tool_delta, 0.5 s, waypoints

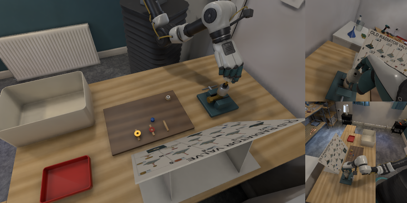R 290 410 441, 26 97 2, 21 -4 -98, 27, tips 15 16 124, 14 72 126, 7 43 64, -10 41 57, -21 41 52. Base. Camera 584, -1 79 61, 100 1 0

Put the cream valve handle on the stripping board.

R470498457497500513486t501516498i502484497m500501499r500502499l500500500 B500500500
